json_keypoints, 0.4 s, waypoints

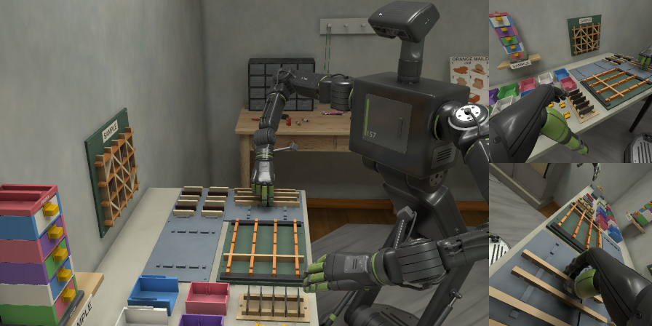R 305 -291 20, 4 4 -100, 61 79 5, 2, tips 15 37 124, 24 54 126, 5 54 125, -9 36 62, -21 40 53. L 533 271 146, -26 -46 -85, -70 70 -16, 96, tips 15 12 123, 21 -106 124, 4 -106 125, -13 -107 122, -28 -104 102. Base. Camera 1103 815 731, -50 -78 -38, -84 54 -2
{"right": {"points": [300.6, -295.6, 140.2, 298.1, -300.0, 19.8, 311.8, -282.3, 21.0], "thumb": [14.6, 36.7, 124.0], "index": [24.5, 53.9, 126.0], "middle": [5.0, 54.3, 125.1], "ring": [-9.2, 35.8, 61.9], "little": [-21.0, 39.6, 52.6]}, "left": {"points": [565.0, 326.3, 247.5, 492.8, 311.2, 136.5, 574.0, 230.5, 155.3], "thumb": [15.1, 12.0, 123.1], "index": [21.1, -105.6, 124.2], "middle": [4.0, -106.2, 125.3], "ring": [-12.5, -106.9, 121.5], "little": [-28.1, -104.4, 102.2]}, "base": [0.0, 0.0, 0.000]}

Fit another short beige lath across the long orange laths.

{"right": {"points": [300.7, -296.3, 149.3, 299.0, -299.8, 28.9, 311.2, -284.0, 30.0], "thumb": [16.9, 58.2, 115.7], "index": [21.1, 41.6, 120.8], "middle": [5.2, 44.2, 119.8], "ring": [-9.3, 35.2, 62.7], "little": [-20.7, 39.5, 53.1]}, "left": {"points": [565.2, 326.1, 247.4, 492.9, 310.9, 136.5, 574.1, 230.2, 155.3]}}
